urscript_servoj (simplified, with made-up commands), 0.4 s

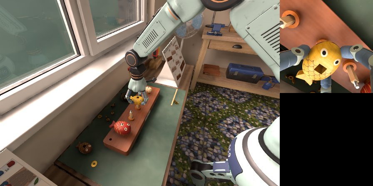R joints 11 38 92 1 42 -114, 511 -108 122, -1 -1 -100, -20 98 -1, 50, tips 0 -36 147, 28 15 146, -28 16 146. Torso joints 254. Base. Camera 291 363 592, 32 -71 -63, -92 -40 -1
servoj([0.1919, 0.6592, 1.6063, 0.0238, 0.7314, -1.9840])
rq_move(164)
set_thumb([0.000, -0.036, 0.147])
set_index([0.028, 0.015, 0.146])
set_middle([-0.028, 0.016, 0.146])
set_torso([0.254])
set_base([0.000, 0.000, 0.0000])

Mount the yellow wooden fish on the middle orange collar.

servoj([0.1899, 0.7177, 1.6026, 0.0247, 0.6769, -1.9835])
rq_move(192)
set_thumb([0.000, -0.029, 0.145])
set_index([0.025, 0.011, 0.144])
set_middle([-0.025, 0.011, 0.145])
